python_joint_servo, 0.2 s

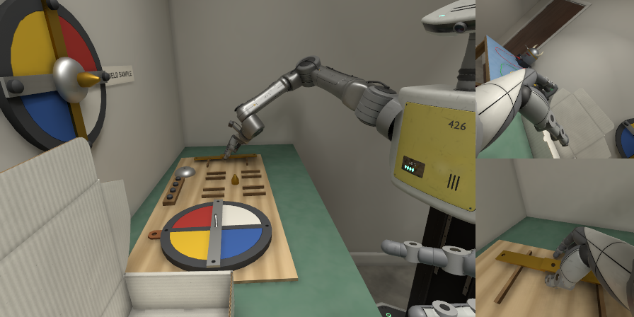R joints 99 109 -128 101 -135 57 -28, 469 -733 36, 55 -16 -82, -28 -96 0, 28, tips 14 20 134, 16 81 136, 7 47 80, -11 43 71. L joints 5 29 26 144 -152 59 -81, 538 296 250, 81 -59 2, -58 -81 -9, 104, tips 9 10 133, 25 -112 135, 6 -113 135, -11 -113 131. Torso joints 651. Base. Camera 747 447 452, -26 -90 -34, -96 29 -4
right.servo_j([1.733, 1.897, -2.226, 1.763, -2.352, 1.002, -0.488])
right.gripper.move(0.028)
right.move_thumb(0.014, 0.020, 0.134)
right.move_index(0.016, 0.081, 0.136)
right.move_middle(0.007, 0.047, 0.080)
right.move_ring(-0.011, 0.043, 0.071)
left.servo_j([0.087, 0.503, 0.453, 2.515, -2.647, 1.031, -1.411])
left.gripper.move(0.104)
left.move_thumb(0.009, 0.010, 0.133)
left.move_index(0.025, -0.112, 0.135)
left.move_middle(0.006, -0.113, 0.135)
left.move_ring(-0.011, -0.113, 0.131)
torso.move(0.651)
base.move(0.000, 0.000, 0.000)

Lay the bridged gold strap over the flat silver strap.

right.servo_j([1.734, 1.899, -2.226, 1.764, -2.350, 1.004, -0.491])
right.gripper.move(0.027)
right.move_thumb(0.013, 0.020, 0.134)
right.move_index(0.016, 0.080, 0.136)
right.move_ring(-0.010, 0.043, 0.071)
